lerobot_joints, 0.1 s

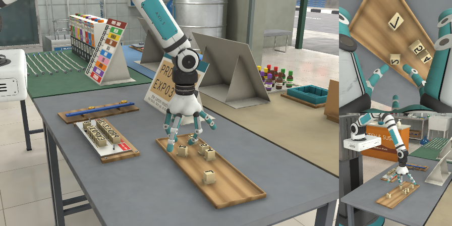R joints 7 50 97 0 34 89, 608 -69 65, 0 0 -100, -11 -99 0, 158, tips 0 -119 127, 112 -36 129, 16 22 147, -69 95 130, -25 -8 147. Torso joints 766. Base. Camera 197 -1053 530, 33 88 -34, 94 -34 0
{"j1.pos": 7.3, "j2.pos": 49.6, "j3.pos": 96.7, "j4.pos": 0.2, "j5.pos": 33.8, "j6.pos": 89.0, "grip.pos": 100, "thumb_x.pos": 0.0, "thumb_y.pos": -118.8, "thumb_z.pos": 126.9, "index_x.pos": 111.8, "index_y.pos": -36.2, "index_z.pos": 129.2, "middle_x.pos": 15.9, "middle_y.pos": 21.6, "middle_z.pos": 146.7, "ring_x.pos": -68.7, "ring_y.pos": 94.8, "ring_z.pos": 129.5, "little_x.pos": -25.0, "little_y.pos": -7.9, "little_z.pos": 146.7, "t1.pos": 766.0, "forward.pos": 0.0, "left.pos": 0.0, "turn_left.pos": 0.0}

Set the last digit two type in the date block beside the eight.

{"j1.pos": 7.1, "j2.pos": 51.8, "j3.pos": 95.7, "j4.pos": 0.1, "j5.pos": 32.7, "j6.pos": 90.3, "grip.pos": 100, "thumb_x.pos": 0.0, "thumb_y.pos": -118.7, "thumb_z.pos": 126.5, "index_x.pos": 111.5, "index_y.pos": -36.4, "index_z.pos": 129.5, "middle_x.pos": 16.0, "middle_y.pos": 21.6, "middle_z.pos": 146.7, "ring_x.pos": -68.2, "ring_y.pos": 94.3, "ring_z.pos": 130.3, "little_x.pos": -25.3, "little_y.pos": -8.1, "little_z.pos": 147.4, "t1.pos": 766.0, "forward.pos": 0.0, "left.pos": 0.0, "turn_left.pos": 0.0}
